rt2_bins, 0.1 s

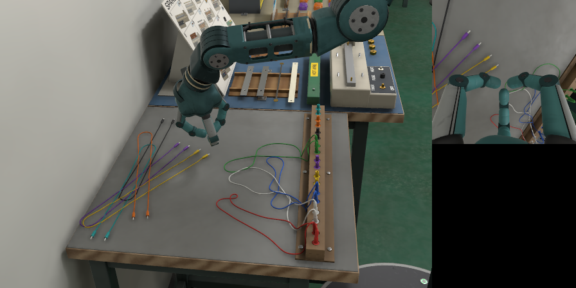R 494 9 62, -14 -20 -97, -99 11 12, 14, tips 0 -15 136, 13 8 136, -13 8 136. Base. Camera 290 978 677, 16 -83 -54, -99 -16 -6

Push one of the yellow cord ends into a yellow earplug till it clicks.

0 128 128 128 128 128 128 230 128 128 128 128 128 128 128 128 128 128 128 128
